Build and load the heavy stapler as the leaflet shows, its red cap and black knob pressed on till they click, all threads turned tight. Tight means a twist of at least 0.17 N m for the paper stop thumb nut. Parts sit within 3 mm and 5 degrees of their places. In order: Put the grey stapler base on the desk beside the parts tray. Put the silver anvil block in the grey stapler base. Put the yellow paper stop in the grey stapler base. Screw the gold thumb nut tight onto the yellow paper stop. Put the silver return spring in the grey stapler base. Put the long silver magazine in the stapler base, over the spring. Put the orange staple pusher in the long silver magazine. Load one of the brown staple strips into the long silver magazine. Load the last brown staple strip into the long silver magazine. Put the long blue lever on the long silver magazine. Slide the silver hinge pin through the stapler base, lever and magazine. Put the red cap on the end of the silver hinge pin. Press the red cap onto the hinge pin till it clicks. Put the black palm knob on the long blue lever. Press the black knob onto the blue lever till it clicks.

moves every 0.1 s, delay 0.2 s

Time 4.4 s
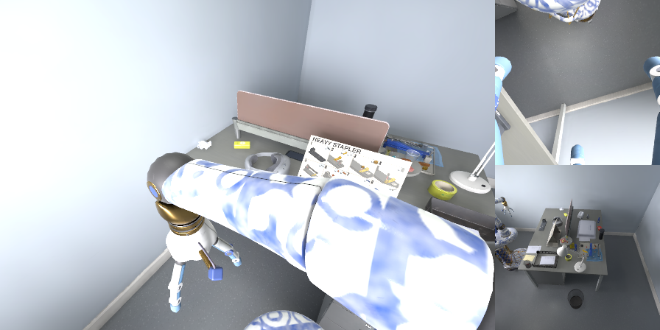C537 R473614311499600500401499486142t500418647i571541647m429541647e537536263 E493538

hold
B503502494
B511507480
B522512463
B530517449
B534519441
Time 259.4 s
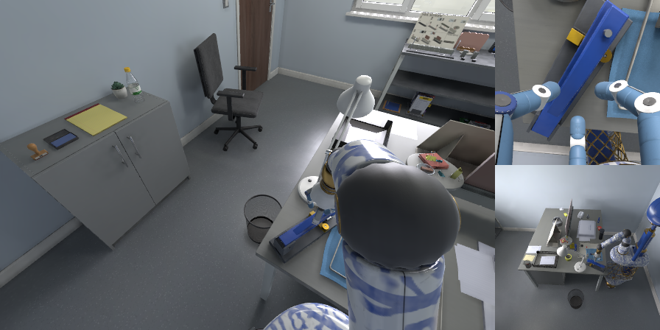C545 R556653350501600508556506417042t500470647i525515647m475515646e534546281 E531546

hold
R506500500499498500500t500505500i496497500m504498500
R518501501499495500500
R529501502498491500500t500503500i499499500m501499500
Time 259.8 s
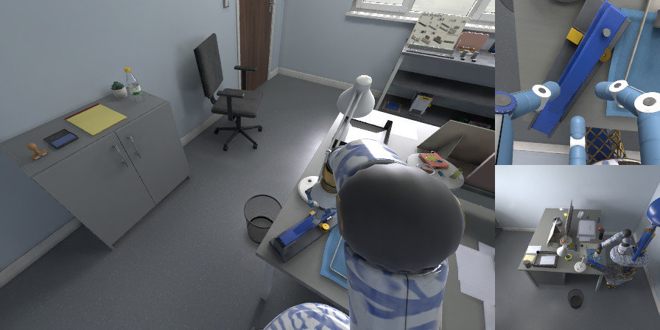C545 R557653350501600507557505418041t500471647i525515647m475514646e534546281 E531546

R537502503498489500500t500504499i494496498m505497499
R542502504498487500500t500501500i499499500m501499500
R546503503498486500500t500504499i494496498m505497498
R548503503498485500500t500500501i501501500m500500501
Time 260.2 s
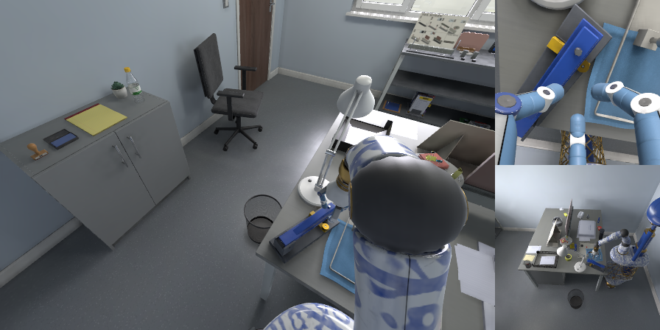C545 R570654351500600505567503426032t500476646i521512646m479512646e539547285 E531546

R548503504498485500500
R545504503498487500500m498501501
R539506503498489499500t500499500
R531508502499492499500
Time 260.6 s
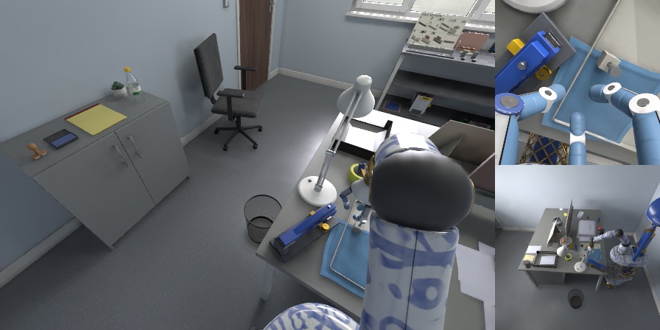C545 R593655353499600501583501444031t500476647i520512646m480512647e552553294 E531546

R521512502500496500500
R513511501
R506505500
hold
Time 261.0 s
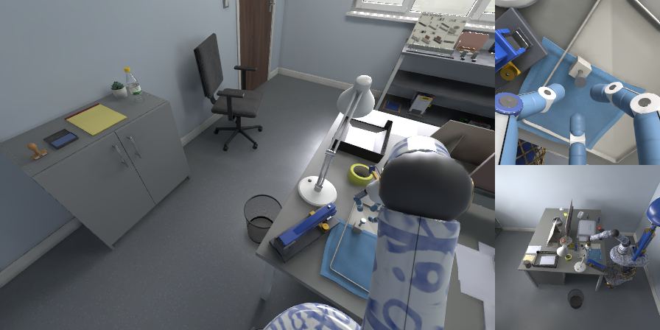C545 R603659354499600500587501451032t500476647i521512646m479512647e557557298 E531546

hold
hold
R499510500
R498520499500499500500
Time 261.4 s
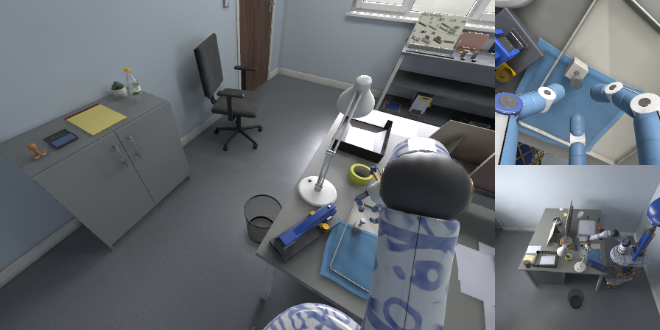C545 R603660354500600500587500451032t500476647i521512646m479512647e558558299 E531546

R498523499
R499521499
R499517500
R500512500
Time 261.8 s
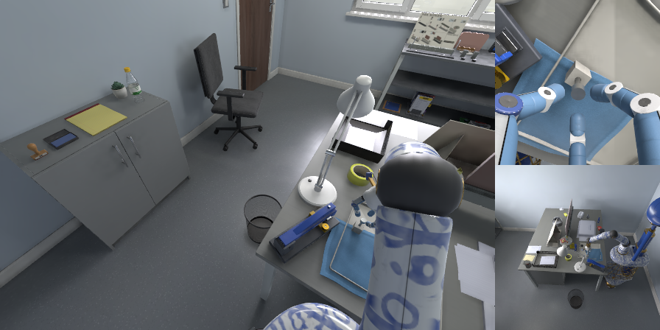C545 R603668354500600500588500452032t500476647i521512646m479512647e559560301 E531546

R500506500
R500502500
hold
hold
